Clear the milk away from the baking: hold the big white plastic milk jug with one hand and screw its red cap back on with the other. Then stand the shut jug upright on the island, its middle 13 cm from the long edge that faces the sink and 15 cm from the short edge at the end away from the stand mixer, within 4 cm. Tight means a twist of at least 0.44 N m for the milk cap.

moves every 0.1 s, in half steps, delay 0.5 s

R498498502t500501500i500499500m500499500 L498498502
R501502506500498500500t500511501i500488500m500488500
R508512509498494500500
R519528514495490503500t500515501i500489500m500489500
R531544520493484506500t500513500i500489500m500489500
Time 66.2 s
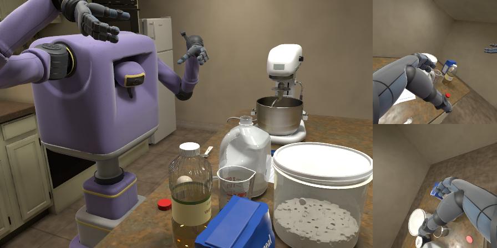C520 R460511437596529499488537408083t517489604i526592607m507592607e368537437 L500547558447545428424511564083t517511604i526408607m507408607e491596642

R542560526493476507500t500512500i500488500m500488500
R551570530491472508500t500506500i500490500m500490500
R553576532489472508500t500504500i500495500m500495500
R556578533489472508500t500503500m500499500
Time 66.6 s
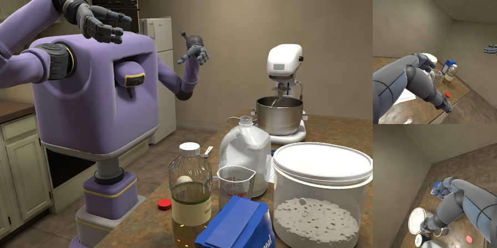C520 R461514438595530502490536407068t517499605i526582607m507582607e367537437 L500547558447545428424511564083t517511604i526408607m507408607e491596642

R556576533489470508500t500510499i500494499m500498499
R556576533489470508500t500502500i500497500
R554576534489472508500t500507499i500493498m500496499
R556576533489472508500t500496500i500501500m500501500
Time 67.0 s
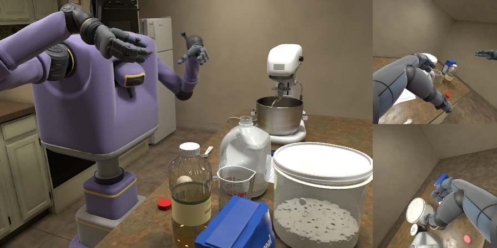C520 R470526443593535514503532405045t517510606i526571607m507571607e367540437 L500547558447545428424511564083t517511604i526408607m507408607e492596642

R555576532489472508500
R555578532489472508500
R556578533489472508500
R556576533489470508500
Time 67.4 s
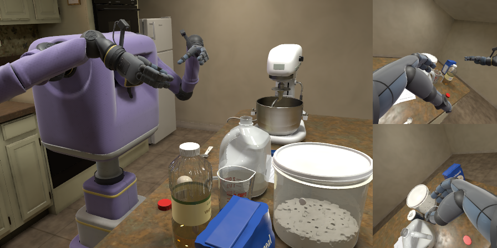C520 R484546451584543533525524406035t517516605i526567606m507567606e373547436 L500547558447545428424511564083t517511604i526408607m507408607e492596642

R556576533489470508500
R556576533491472508500
R552570532491474508500e556522515
R546560527491478506500
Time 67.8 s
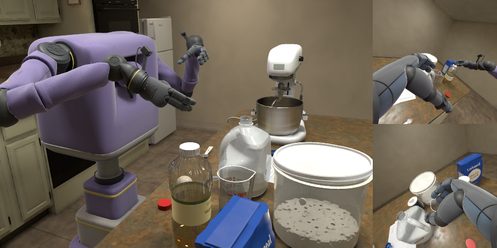C520 R496564458572552547544519412039t517513605i526568606m507568606e383556437 L500547558447545428424511564083t517511604i526408607m507408607e492596642

R535546521493482504500
R522530516495488503500
R510514508
hold
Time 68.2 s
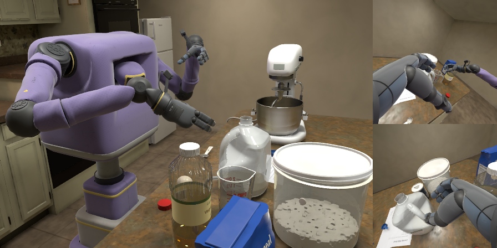C520 R509582466556560557561516423039t517513605i526568606m507568606e395565440 L500547558447545428424511564083t517511604i526408607m507408607e491596642

R498498500500500500500
hold
hold
R498502502
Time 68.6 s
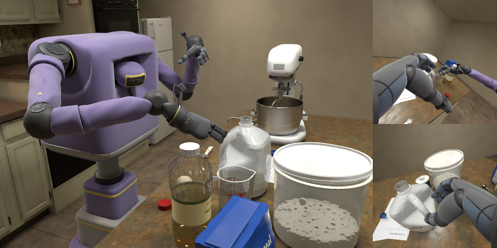C520 R516592470547564560570515430039t517513605i526568606m507568606e404567443 L500547558447545428424511564083t517511604i526408607m507408607e492596642

R500510502
R505520505500498500500
R510530510
R513530516500498500500
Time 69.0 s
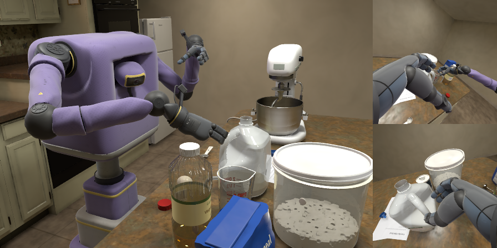C520 R516592470547564561570515430039t517513605i526568606m507568606e405568443 L500547558447545428424511564083t517511604i526408607m507408607e491596642

R514526518
R512520518
R510518518
R509512516
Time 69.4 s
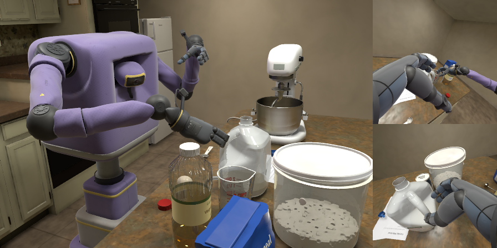C520 R517596471547564561570515431039t517513605i526568606m507568606e405569444 L500547558447545428424511564083t517511604i526408607m507408607e491596642

R506508511
R503502505500500500500
R499498504
hold
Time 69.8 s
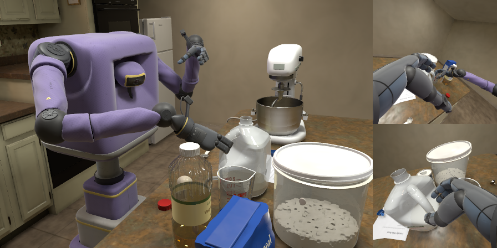C520 R520602474546564561571515431039t517513605i526568606m507568606e408572447 L500547558447545428424511564083t517511604i526408607m507408607e491596642

Rt500507500i500493500m500493500
R498498500t500512500i500488500m500488500
hold
Rt500507499i500496499m500499500
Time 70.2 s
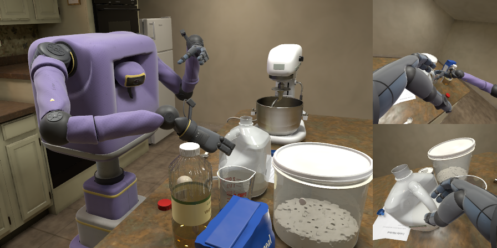C520 R522604476546564561571515431039t517513605i526568606m507568606e410574448 L500547558447545428424511564083t517511604i526408607m507408607e491596642

Rt501514496i500493496m500498498
Rt502524491i500486493m500494497
Ri500484493
Rt503524491i500482493m500490497
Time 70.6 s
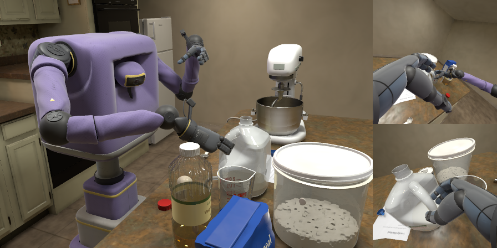C520 R522604476546564561571515431025t517520605i526560606m507560606e410574448 L500547558447545428424511564083t517511604i526408607m507408607e491596642

Ri500481493
hold
Ri500482493
hold
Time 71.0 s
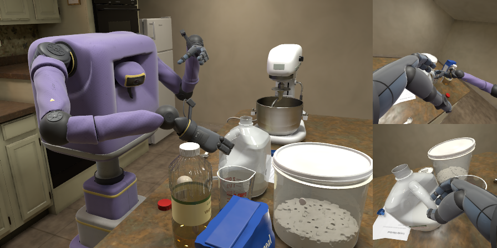C520 R521604476546564561571515431019t516524604i526559606m507559606e410574448 L500547559447545428424511564083t517511604i526408607m507408607e491596642

Rt503522493i500484494m500492498
R497496505t503521493
R497494505t503520493i500485494
Rt503519494i500486495
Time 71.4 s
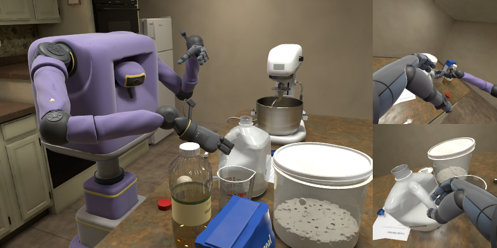C520 R521604476546564561571515431019t516524605i526558606m507558606e410574448 L500547558447545428424511564083t517511604i526408607m507408607e491596642

Rt503518494m500493498
Rt503517495i500487495
hold
R496496503t502516495
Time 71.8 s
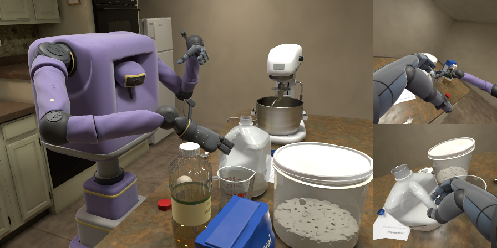C520 R521604476546564561571515431019t516524605i526559606m507559606e410574448 L500547558447545428424511564083t517511604i526408607m507408607e491596642

R493496507500504500500
R490496510500510500500
R487496517500516498500
R484498522500522498500t503517495i500486495
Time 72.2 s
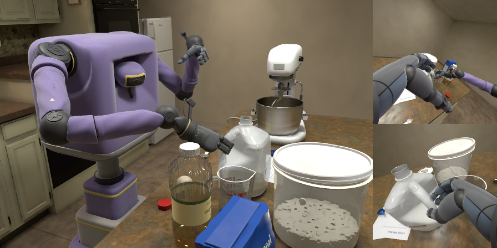C520 R521603476546564561571515431019t516524605i526559606m507559606e410574448 L500547558447545428424511564083t517511604i526408607m507408607e491596642

R483498526500528500500
R483496526500530500500
R483496528500530500500
R488494531500524498500e520500508
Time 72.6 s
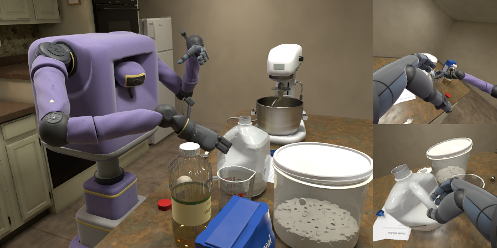C520 R521603477548564560568516428019t516524605i526559606m507559606e410575449 L500547558447545428424511564083t517511604i526408607m507408607e491596642

R493492528500518498500e532446479
R493496514500514500500e537412464
R491500508500514500500t503517495i500488496e539410470
R489500508500514500500e540420484
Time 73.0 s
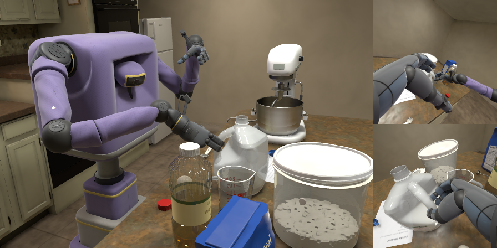C520 R517603483560564547550516415019t516524605i526558606m507558606e409581452 L500547558447545428424511564083t517511604i526408607m507408607e491596642

R490498512500520500500e543442499
R488498521500526500500e546468515
R489496525500526500500t504515495e541494522
R490496522500524500500e533508524
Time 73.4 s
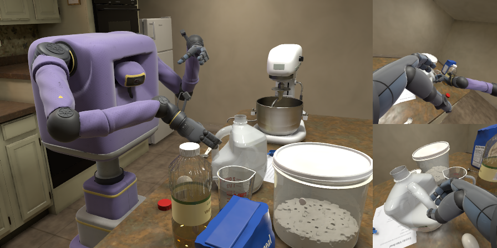C520 R516603487566564538538515409019t516524605i526558606m507558606e415572449 L500547558447545428424511564083t517511604i526408607m507408607e491596642

R493498516500518500500
R496498511500512500500
hold
R496496503
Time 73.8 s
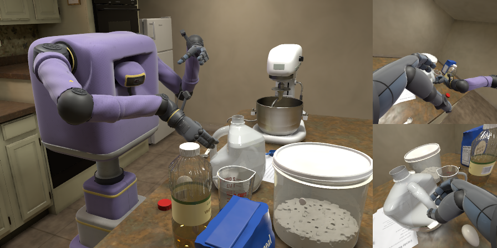C520 R514603490572564527523515404019t516524605i526559606m507559606e424560449 L500547559447545428424511564083t517511604i526408607m507408607e491596642

hold
hold
hold
hold
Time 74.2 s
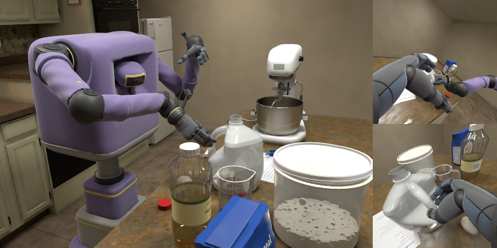C520 R513603493575564518511515402019t516524605i526559606m507559606e429561453 L500547559447545428424511564083t517511604i526408607m507408607e491596642

Rt503510497i500492497m500496498
Rt500502500i500499500m500499500
Rt500498500i500502500m500502500
Rt500496500i500504500m500504500
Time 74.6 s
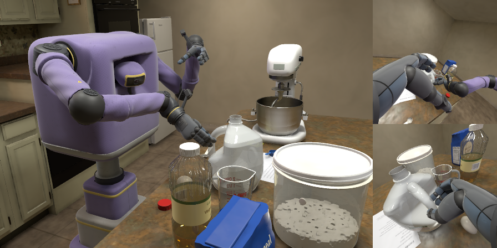C520 R513603493575564519511515402019t516524605i526559606m507559606e430562453 L500547559447545428424511564083t517511604i526408607m507408607e491596642

R498498500t501492500i500508500m500507500
Rt501490500i500508500m500507500
Rt501493501i500505500
Rm500502500
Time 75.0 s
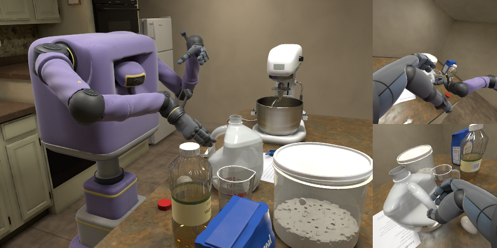C520 R513603493575564519511515402021t516523605i526559607m507559607e430562453 L500547559447545428424511564083t517511604i526408607m507408607e491596642

hold
hold
hold
hold
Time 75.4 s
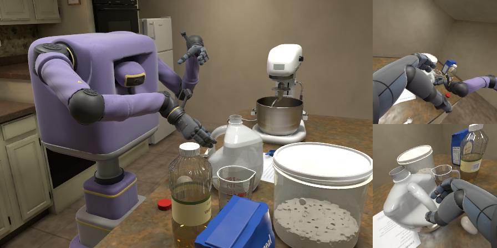C520 R513603493575564518511515402036t516515605i526567607m507567607e430562453 L500547559447545428424511564083t517511604i526408607m507408607e491596642

R496496501 L498498498t500491501i500509500m500509500
R494496501 L497502495500496500500t500489501i500512500m500512500
R492496500498500500500 L498510488500490502500t500488501i500512500m500512500
R487496498498498502500 L498518482501482504500t500488500i500511500m500511500
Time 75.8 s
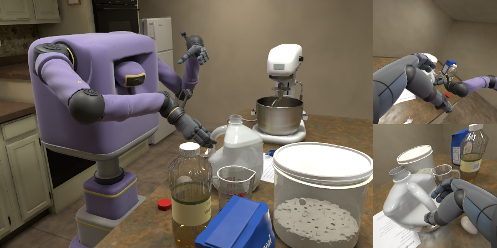C520 R513603493575564518511515402039t517513606i526568607m507568607e430562453 L500547559447545428424511564083t517511604i526408607m507408607e491596642

R481492498496494503500 L501524473501476504500t500487500i500512500m500512500
R471486496495488503500 L501530465501472506500t500495500i500504500m500504500
R468486494495488503500 L498528468501476506500t500490499i500507499m500504499e482518483
R481492498 L496512482500486502500t500499500i500502500m500501500e506492517
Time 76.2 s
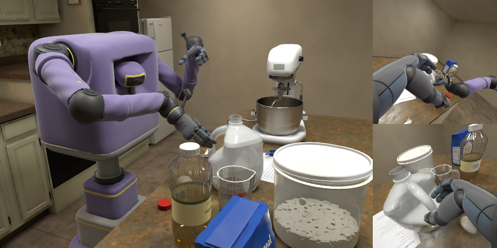C520 R513603493575564518511515402039t517513606i526568607m507568607e429562453 L500548558448545427422511562070t517502606i526417607m507417607e491596642

R494496501 Lt500489499i500509499m500505499e528468547
Lt500500501i500502500m500502500e534456556
Lt500494500i500505500m500503500e533454552
L496496501t500503500i500500501m500500501e530452549
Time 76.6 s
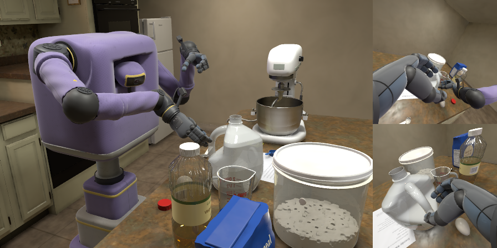C520 R508601492572566521517512402039t517513606i526568607m507568607e427560450 L501554551460544419412507547048t517491606i526427607m507427607e487600639

L496496501500502498500e530450545
L496496501i500499500m500499500e527448541
Lt500502500e524446536
Le521446532
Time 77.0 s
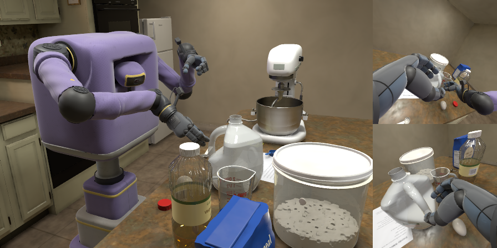C520 R507601492571567521518512402039t517513606i526568607m507568607e425559449 L501556550463544418410506543038t517485606i526432606m507432606e491595646

L496498501e520448529
Le519448523
Le516450519
L496496499e514450518
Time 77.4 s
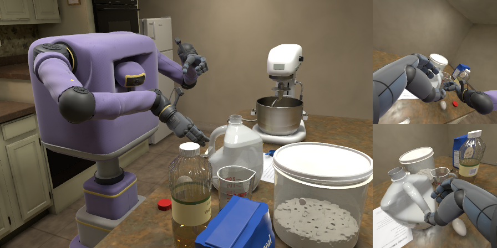C520 R507601492571567521518512402039t517513606i526568607m507568607e425559449 L501556549463544418410507544040t517487605i526432607m507432607e497584656

L496498499500502500500e511452514
Le511454514
Le510456510
R494496499498498502500t500494500i500506500m500506500 L497500496500498500500e511468502
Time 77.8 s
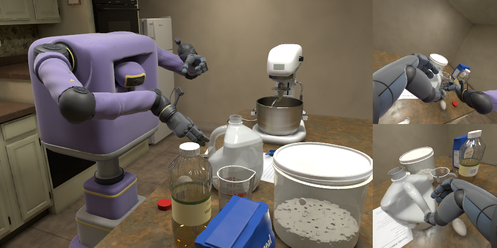C520 R507601492571567521518512402039t517513606i526568607m507568607e425559449 L501556550463544418410506543040t517487605i526432606m507432606e501573663

R478492492495488505500t500487500i500513500m500513500 L498514482500486502500e513506473
R464492485489480506500 L498528468501474506500
R461496477487474509500 L498534460501468506500
R466504472486472511500 L499534457501468506500
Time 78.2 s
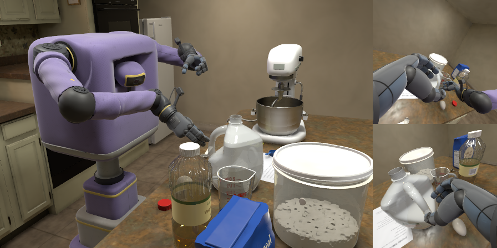C520 R507601492571567521518512402039t517513606i526568607m507568607e425559449 L501556550463543418410506544040t517487605i526432606m507432606e504562667

R469510470486470511500 L500534459502468508500
R471514469486470511500 L500534461502468508500
R473514469484470509500 L500534461501468506500
R473514469484468511500 L500534461501468506500e487540419
